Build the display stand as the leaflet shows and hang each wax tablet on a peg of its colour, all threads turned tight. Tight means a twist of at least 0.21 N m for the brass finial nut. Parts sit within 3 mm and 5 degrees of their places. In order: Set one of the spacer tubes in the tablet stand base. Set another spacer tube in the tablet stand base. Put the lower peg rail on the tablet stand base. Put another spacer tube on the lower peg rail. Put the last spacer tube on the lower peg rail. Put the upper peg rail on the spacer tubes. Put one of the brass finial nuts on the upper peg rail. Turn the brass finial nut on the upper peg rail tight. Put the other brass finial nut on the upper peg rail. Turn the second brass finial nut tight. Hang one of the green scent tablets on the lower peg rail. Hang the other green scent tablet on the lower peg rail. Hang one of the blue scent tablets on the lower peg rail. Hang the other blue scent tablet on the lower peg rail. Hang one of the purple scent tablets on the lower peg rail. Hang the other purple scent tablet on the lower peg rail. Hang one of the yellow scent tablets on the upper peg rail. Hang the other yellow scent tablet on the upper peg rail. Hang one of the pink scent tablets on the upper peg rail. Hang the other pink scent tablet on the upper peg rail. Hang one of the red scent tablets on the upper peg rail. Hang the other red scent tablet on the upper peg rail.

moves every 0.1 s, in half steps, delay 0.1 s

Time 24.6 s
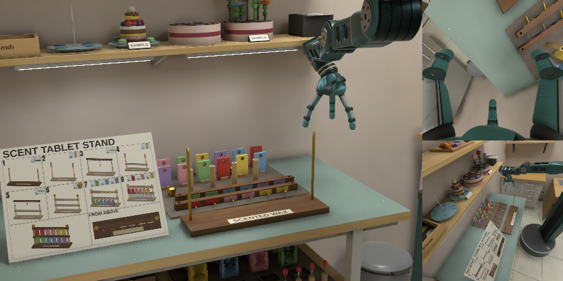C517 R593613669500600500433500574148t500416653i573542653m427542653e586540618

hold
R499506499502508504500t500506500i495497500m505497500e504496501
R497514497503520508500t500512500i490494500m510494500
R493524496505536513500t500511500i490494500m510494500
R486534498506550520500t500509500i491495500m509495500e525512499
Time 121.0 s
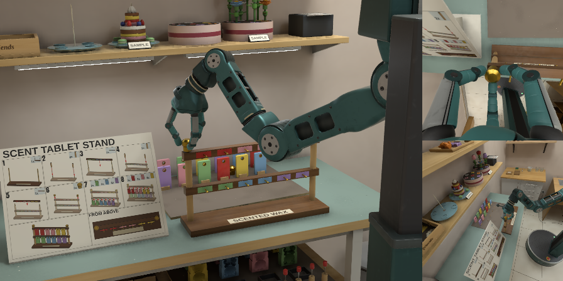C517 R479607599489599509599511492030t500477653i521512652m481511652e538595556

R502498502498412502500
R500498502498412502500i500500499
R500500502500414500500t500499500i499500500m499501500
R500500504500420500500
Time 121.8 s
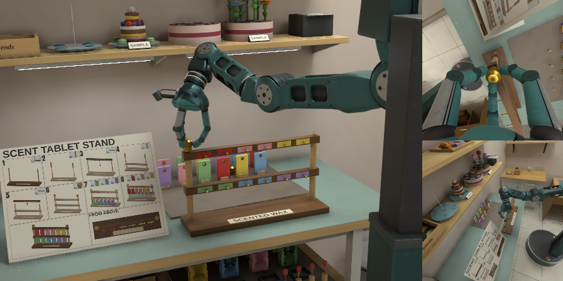C517 R479606599488599494551512585028t500480653i520512653m481511653e537568569

R502502500500536500500t500505498i493496497m507496497
R500502498500560500500t500508496i489494495m511494495
R500502498500574500500t500509496i488493494m512493494
R500500498500582500500m511494495
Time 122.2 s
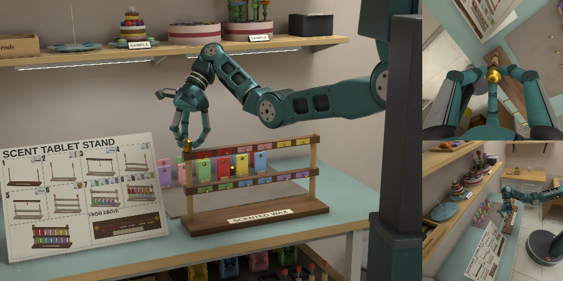C517 R479607599487599498576511564026t500480652i519511653m482510652e538578567

R500500498500588500500
R502500498500590502500
R502500496500588500500
R500500496500588500500
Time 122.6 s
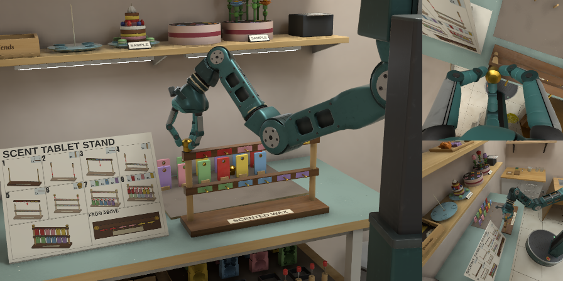C517 R479607599488599506599512505025t500480652i519511652m482510652e540592560

R500500498500582500500
R502500498500558500500
R502500498500534498500
R502500498500516498500
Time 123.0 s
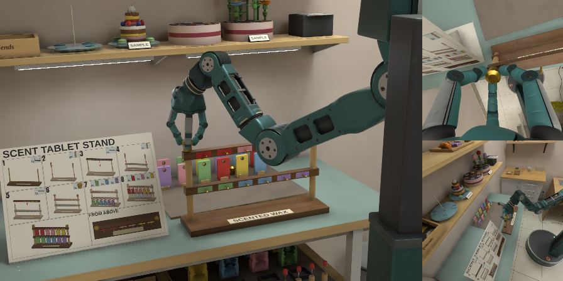C517 R479607599492599511589513455025t500480652i519511652m482510652e536597553

hold
hold
R504500498500486498500t500506498i493496497m507496497
R504500498500470498500t500501499i498499499m502499499
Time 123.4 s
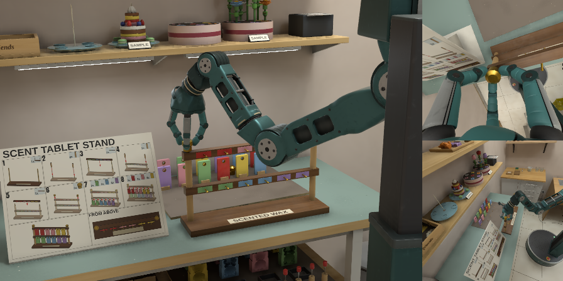C517 R479607599492599512587512452025t500480652i519511652m482510652e536597552

R504500498500444498500t500499500i501500500m499500500
R504500500498422498500t500499500i501501500m499501500
R504500500498412500500t500499500i502501500m498501500
R502500502498410500500t500498500i502501500m497502500
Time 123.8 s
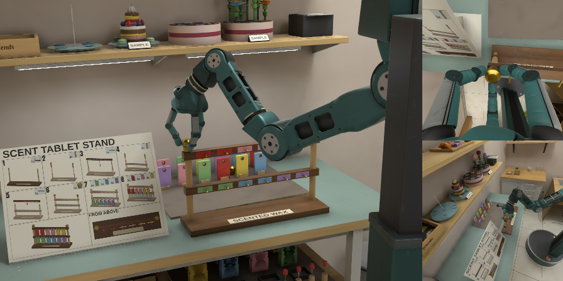C517 R479607599489599508599511495029t500477653i521512653m481511652e538595556

R502498502498410500500t500498499i502501500
R500498502498412502500i501500500
R500498502498416502500t500498500
R500500504500420500500t500501500i499499500m501500500
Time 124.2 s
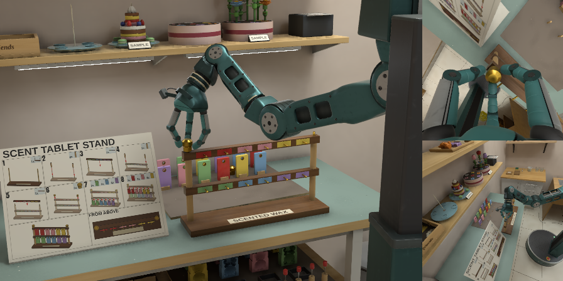C517 R479607599487599499581512558034t500475652i522513653m479512652e540585565

R500500502500438500500t500505500i495497500m504498500
R500500500500458500500
R500500498500486500500t500505500i495497500m504498500
R500500498500512500500t500501499i497498498m502499499
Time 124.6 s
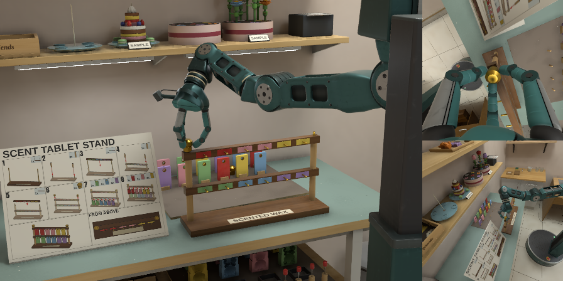C517 R479607599488599493551512585028t500478653i520512653m481511653e537568569

R500500500500540500500t500504498i492496496m506496497
R500500498500564500500t500506497i490494495m508495496
R500500496500578500500i492495496m507496496
R500500496500584500500t500505498
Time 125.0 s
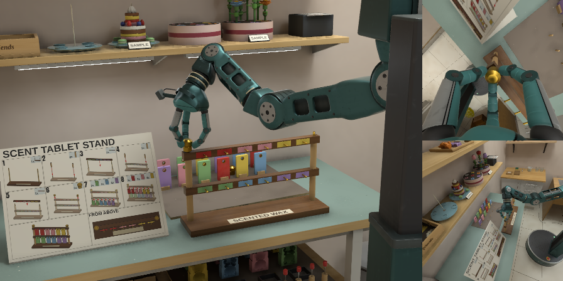C517 R479607599487599498578512562026t500479652i519511653m482510652e539578567

R500500496500588500500t500505498
R500500496500590500500t500506497i491494495m508496496
R500498496502590500500t500507497i489494495m509495496
R500498496502588500500t500508497
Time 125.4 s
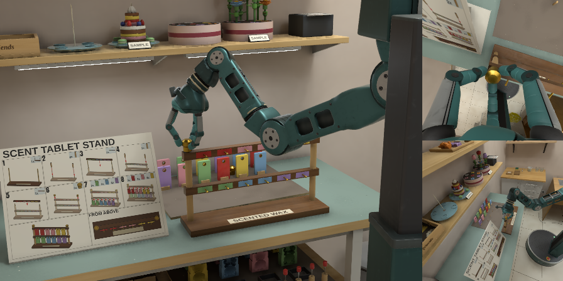C517 R479607599488599507599512501026t500479652i519511652m482510652e539592559

R500498498500576500500
R502498498500554500500
Rt500504498i494496497m505497498
R502498498500496498500t500501500i499500500m501500500
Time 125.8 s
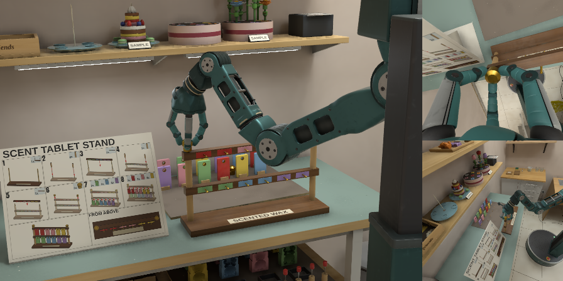C517 R479607599492599512588513455026t500479652i519511652m482510652e536597553

R502498498500466498500t500499500i501500500m499500500
R504498500500436498500t500499500i501501500m499501500
R504500500500418500500t500498500i501501500m498501500
R502500502500412500500t500499499
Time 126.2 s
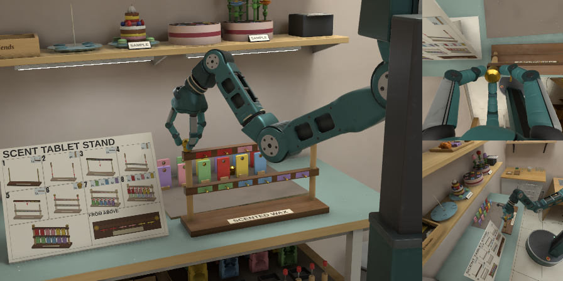C517 R479607599490599509598511486029t500477653i521512653m481511652e538596555

R502500502498412500500
R500500502498410500500
R500500502498412500500
R500498502500416500500m499500500
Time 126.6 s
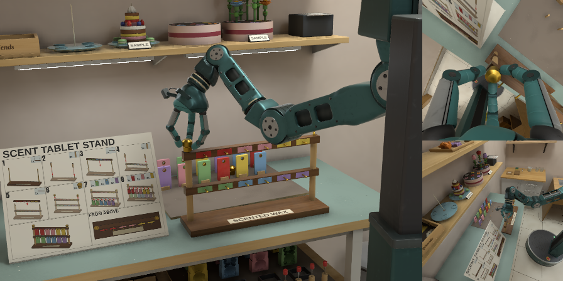C517 R480607599487599500586511550032t500476652i521512653m480511652e540587563

R500498502500426502500t500502501i499500500m502499501
R498500502498446502500t500503501m503498501
R500500500500470500500t500504501
R500500500500500500500t500501499i498499499m502499499
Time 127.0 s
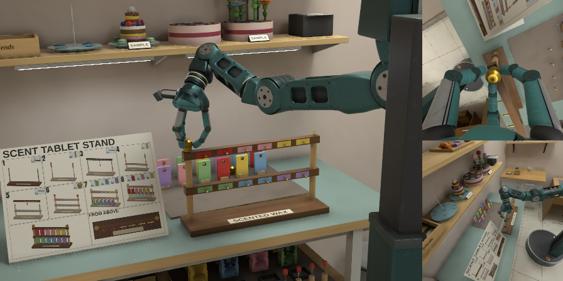C517 R479607599488599493553512584029t500478653i521512653m481511653e537569569

R500502500500526500500t500503498i494496498m506497497
R500502500500554500500t500505497i491495496m508495495
R500500498500574500500
R500500496500584500500t500506498m508495496
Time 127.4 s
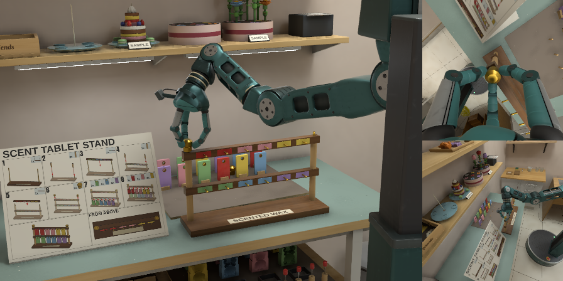C517 R479607599487599497573512567026t500479652i519511652m482510652e538576567

R500500496500588500500m507496497
R500500496500588500500m508495497
R500500496500588500500t500507497i492495496m509495496
R500500498500588500500t500508497i490494496m510494496
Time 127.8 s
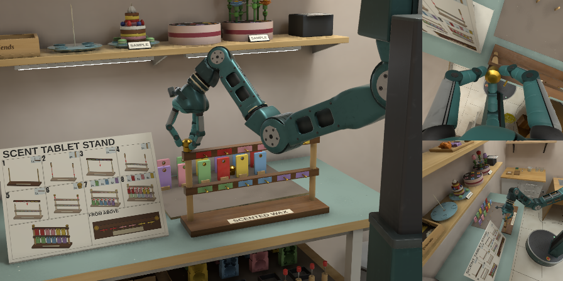C517 R479607599488599506599512509026t500479652i519511652m483510652e540592560

R500500498500586500500
R500498498502564498500m510494495
R500498498502538498500t500505498i494496497m506496497
R502500498500506500500t500502499i498499499m502499499
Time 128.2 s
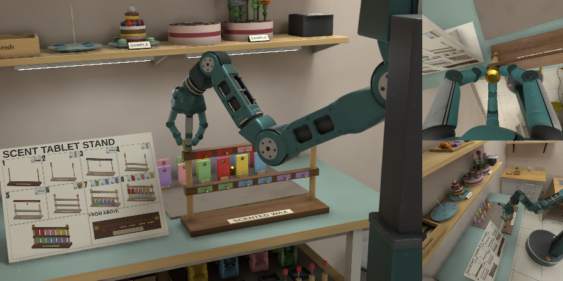C517 R479607599492599512589512456026t500479652i519511652m483510652e536597553

R502498498500478500500t500499500i501500500m499500500
R502500500500446498500t500499500m499501500
R502500500500422498500t500499500i501501500m498501500
R502498502498414500500t500499500i501501500m498501500
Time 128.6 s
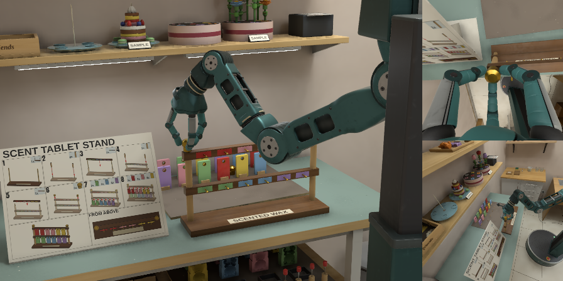C517 R479607599490599510597511480029t500477652i520512652m482511652e537596554

R502500502498412502500t500499500
R502500504498412502500
R502500502500412500500m498501500
R500498502500416500500t500499500
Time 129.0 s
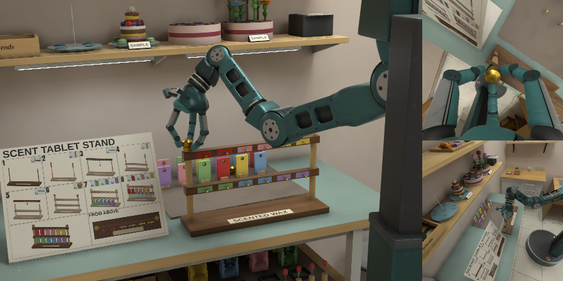C517 R480607599487599501589511544032t500476652i522512652m480512652e540588563

R498498502498422500500t500501500i499499500m501499500
R498498502498438500500t500505500i496498500m504498500
R500500500500458500500
R500502500500486500500t500505500i496497500m504498500
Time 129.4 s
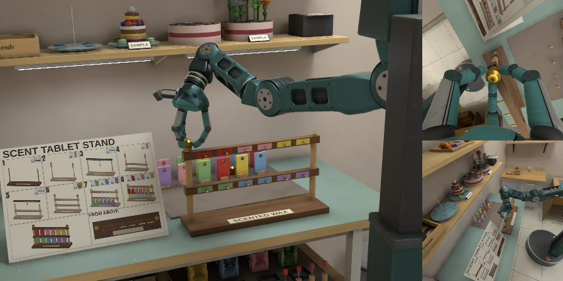C517 R479607599488599494555512583029t500478653i520512653m481511653e537571568

R500502498500512500500t500502499i496498498m504498498
R502502500500540500500t500505497i492495496m508496496
R502502498500564500500t500507496i488493494m511494494
R500500498500578500500
